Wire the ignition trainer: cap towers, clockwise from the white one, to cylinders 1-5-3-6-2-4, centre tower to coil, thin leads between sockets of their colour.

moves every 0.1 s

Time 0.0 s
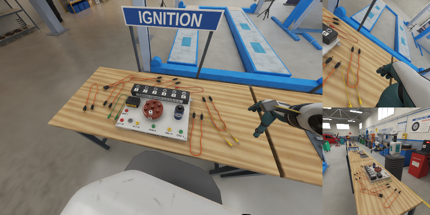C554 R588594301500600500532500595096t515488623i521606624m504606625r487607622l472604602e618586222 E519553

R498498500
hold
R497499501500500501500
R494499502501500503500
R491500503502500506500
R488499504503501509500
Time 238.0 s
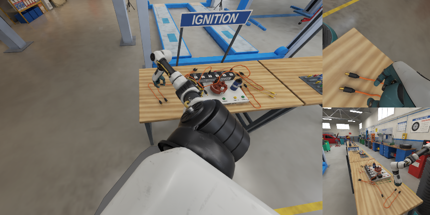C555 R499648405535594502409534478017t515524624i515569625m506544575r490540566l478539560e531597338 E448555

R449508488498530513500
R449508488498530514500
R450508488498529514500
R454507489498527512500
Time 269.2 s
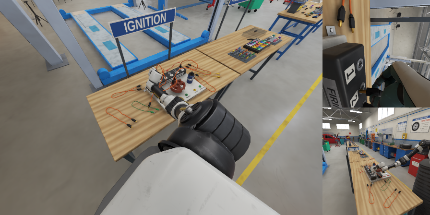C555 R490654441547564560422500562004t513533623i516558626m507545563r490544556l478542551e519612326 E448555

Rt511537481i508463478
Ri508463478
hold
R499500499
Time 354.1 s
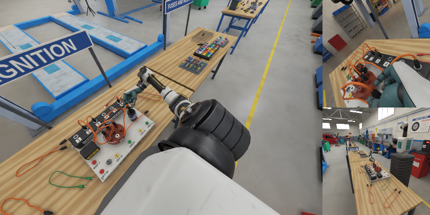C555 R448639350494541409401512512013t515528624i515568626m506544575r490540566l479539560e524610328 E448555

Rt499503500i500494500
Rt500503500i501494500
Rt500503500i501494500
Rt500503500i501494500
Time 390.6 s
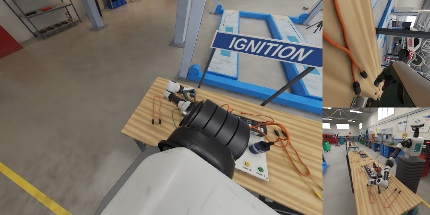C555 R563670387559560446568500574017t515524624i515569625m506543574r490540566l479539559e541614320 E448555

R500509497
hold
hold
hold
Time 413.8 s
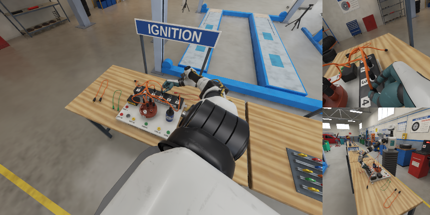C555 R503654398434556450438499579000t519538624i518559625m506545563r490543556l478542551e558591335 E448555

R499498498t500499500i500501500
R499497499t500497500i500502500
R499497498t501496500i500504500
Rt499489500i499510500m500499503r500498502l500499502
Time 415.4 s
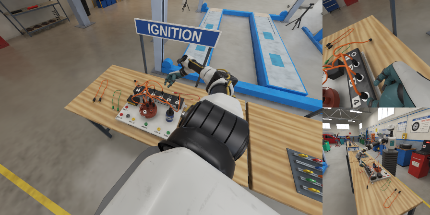C555 R510646405448565445451529582017t515524624i516569625m506544574r490540566l479540559e562581337 E448555

R501507508489507480500
R501504505491505484500
R500502501495503491500
hold
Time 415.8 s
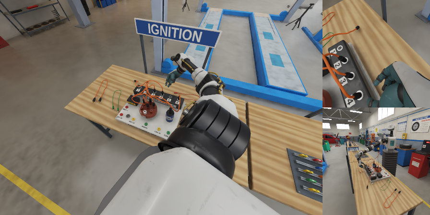C555 R511649408459568440467550580017t515524624i516569625m506544574r490540566l478539559e554587338 E448555

R500498497
hold
hold
B503501500
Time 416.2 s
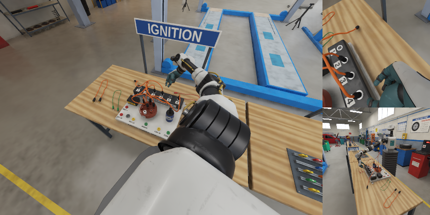C555 R511649408459569440466550580017t515524624i516569625m506544574r490540566l478539559e554587338 E448555

B509502500
B516504500
B522506500
B528507501
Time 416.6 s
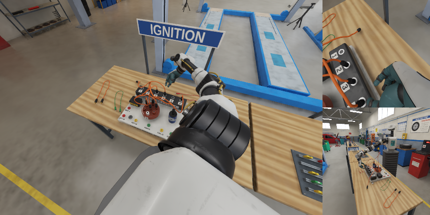C555 R510649408459569440466549580017t515524624i516569625m506544574r490540566l478539559e554587338 E448555

B533508501
B538510501
B542511501
B545512501
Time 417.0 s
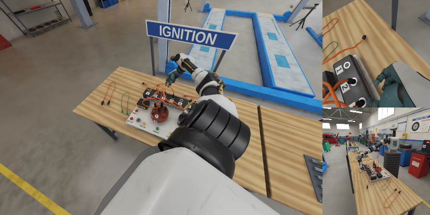C555 R511649408459569440466549580017t515524624i516569625m506544574r490540566l478539559e553587338 E448555

B548513501
B550513501
B551513501
B551513501
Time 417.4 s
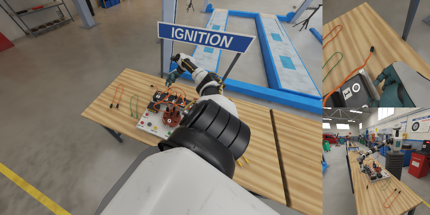C555 R511649408459569440466549580017t515524624i516569625m506544574r490540566l478539559e554587339 E448555

B551513501
B549513501
B547512501
B543511501
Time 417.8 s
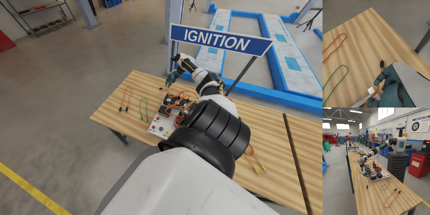C555 R511649408459569440466550580017t515524624i516569625m506544574r490540566l478539559e557587337 E448555

B540510501
B536510501
B530508501
B524506501
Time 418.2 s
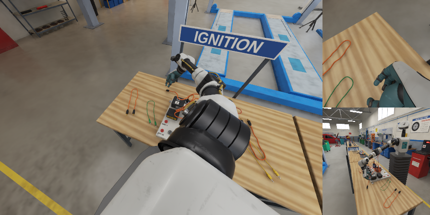C555 R512649407459569440466550580017t515524624i516569625m506544574r490540566l478539559e556587337 E448555

B518505501
B513503500
B506501500
hold
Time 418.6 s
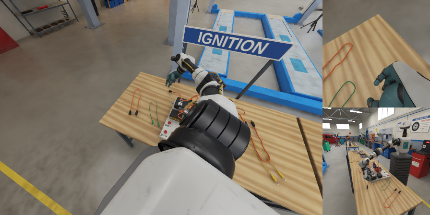C555 R512649407459569440466550580017t515524624i516569625m506544574r490540566l478539559e555587338 E448555

hold
hold
hold
hold
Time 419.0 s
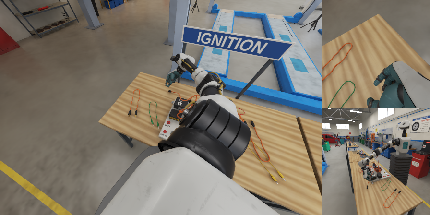C555 R511649408459569440466549580017t515524624i516569625m506544574r490540566l478539559e553587339 E448555

hold
hold
hold
R502499499504505496500
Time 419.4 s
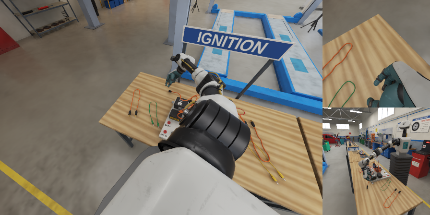C555 R511649408459569440466549580017t515524624i516569625m506544574r490540566l478539559e554587338 E448555

R503500500507510491500
R503500499509514489500
R502500500511516488500
R501501500511515488500
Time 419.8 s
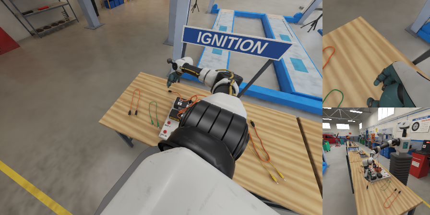C555 R512650409461581457489542590017t515524624i516569625m506544574r490540566l478539559e566580335 E448555

R500502500511515488500
R501502500511516488500
R501502501511516488500
R501502501511516487500
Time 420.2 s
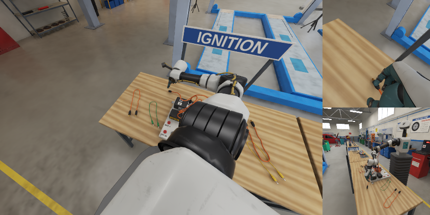C555 R514653411470593479516527595017t515524624i516569625m506544574r490540566l478539559e571580332 E448555

R501503502512517487500
R502503503513518486500
R501504503513519485500
R501506503513519485500
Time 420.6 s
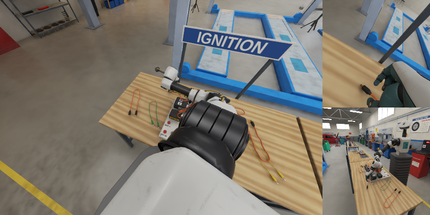C555 R515654413486599503544504590017t515524624i516569625m506544574r490540566l478539559e561600325 E448555

R500508502513518485500
R499510501512518485500
R499512500511517485500
R498513500510514488500
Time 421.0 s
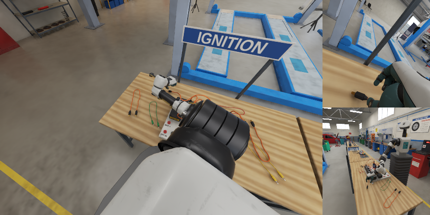C555 R516659415510597521564477574017t515525624i516569625m506544574r490540566l478539559e540616318 E448555

R499513500508510491500
R501514500504506495500
R502514500501502498500
R502508500
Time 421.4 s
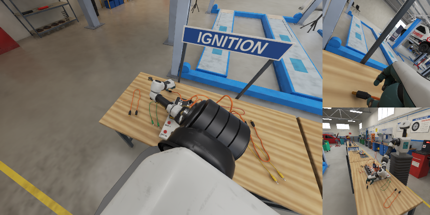C555 R517665415521594526568467565017t515525624i516569625m506544574r490540566l478539559e530619317 E448555

R501501500
hold
hold
hold
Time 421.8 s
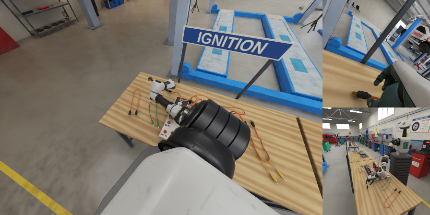C555 R517666416521594526568467565017t515525624i516569625m506544574r490540566l478539559e530619317 E448555

hold
hold
R500499500
hold
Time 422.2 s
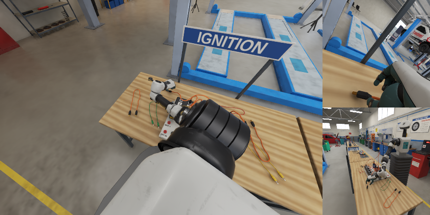C555 R517666416521594526568467565017t515525624i516569625m506544574r490540566l478539559e530619317 E448555

hold
hold
R501505500501497500500
R503513501501494501500
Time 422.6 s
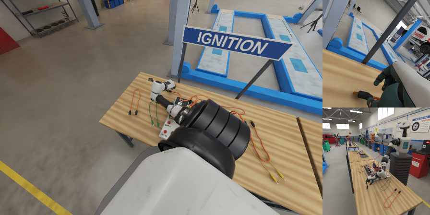C555 R518668416520594527566467567017t515525624i516569625m506544574r490540566l478539559e530619317 E448555

R504517502501493501500
R504516503501494501500
R503514502501497500500
R501510502
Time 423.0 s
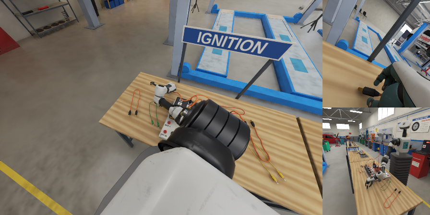C555 R519675418517594529562467571017t515525624i516569625m506544574r490540566l478539559e531620315 E448555

R500506501
R500505500
R500502500
hold
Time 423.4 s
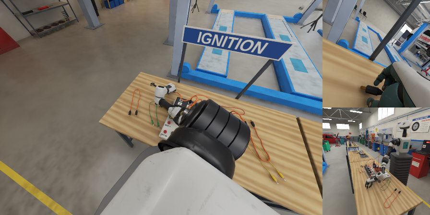C555 R519678419517594529562466571017t515525624i516569625m506544574r490540566l478539559e529620316 E448555

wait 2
Rt500504500i500496500
R499498500
Ri500496500
Rt500503500i500496500
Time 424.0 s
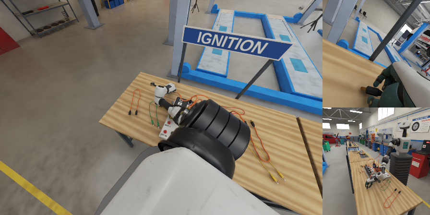C555 R519678419517594529562466571012t515528624i516566625m506544574r490540566l478539559e529619316 E448555

Rt500503500i500496500
Ri500496500
Rt500503500i500495500
Rt499503500i500495500
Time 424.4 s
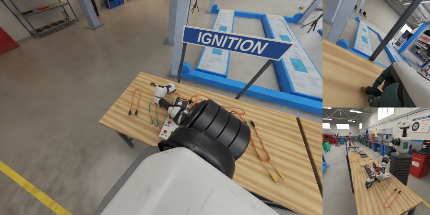C555 R519678419517594529562466571007t516531624i516562625m506544574r490540566l478539559e529619316 E448555

Rt499503500i500497500
Rt500508498i501491497m500500499
Rt502518494i503482493m500500497r500500497l501501498
Rt503526490i505475488
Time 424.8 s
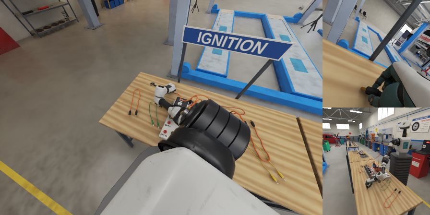C555 R519678419517594529562466571004t515532624i516559625m506544573r490540565l479539559e529619316 E448555

Rt503525490m500500497r500500497l501501497
Rt503526489i505474488m500500497r500500497
R500497499t503527489m500500497l500500498
R500492499i505474488m500500497r500500497l500500498
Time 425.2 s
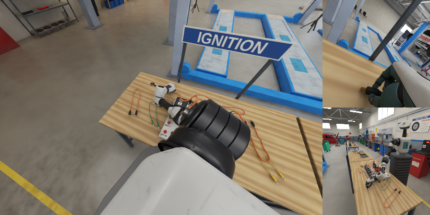C555 R519678419517594529562466571003t515533624i516558625m507544570r490540562l479540556e529619316 E448555

R500486499
R500480499500499500500m500500497r500501497l500501498
R500475499500498499500
R499466499499496497500
